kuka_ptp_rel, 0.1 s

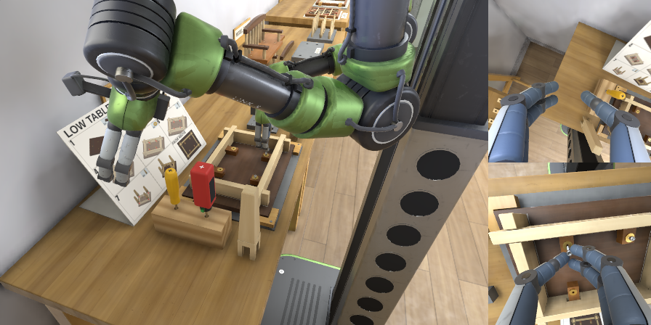R joints -25 -22 97 -30 -92 -63, 264 -182 841, -4 10 -99, 0 100 10, 0, tips 0 -9 145, 12 10 147, -12 5 146. L joints 41 -19 139 47 -111 81, 350 332 1121, 34 13 -93, 31 -95 -2, 33, tips 0 26 145, 12 -25 146, -12 -25 146. Torso joints 816. Base. Camera 56 622 1413, 26 -75 -61, -95 -33 0

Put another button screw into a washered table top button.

R: PTP_REL {A1 -0.15, A2 0.23, A3 -0.38, A4 -0.07, A5 -0.24, A6 0.13}
L: GRIP(33.0)
